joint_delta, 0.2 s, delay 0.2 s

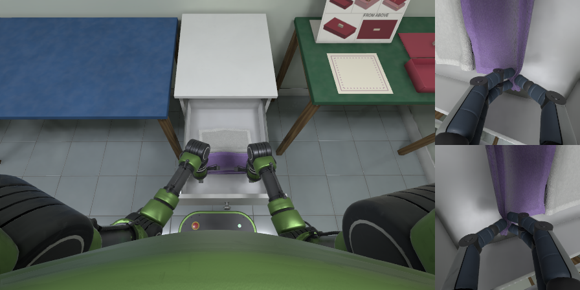R joints -12 -9 88 6 -102 13, 377 -155 657, 29 0 -96, 96 -2 29, 0, tips 0 -9 144, 12 7 146, -12 7 147. L joints -26 -4 83 10 -100 25, 385 75 656, 29 0 -96, -96 1 -29, 0, tips 0 20 143, 12 3 145, -12 4 144. Torso joints 628. Base. Head 0 66. Camera 91 0 1610, 40 0 -91, 0 -100 0

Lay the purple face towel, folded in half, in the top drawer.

R498497489504500501500t500526485i500478488m500476487 L496496493506501503500t500477490i500518489m500517489 B500500500 E499500
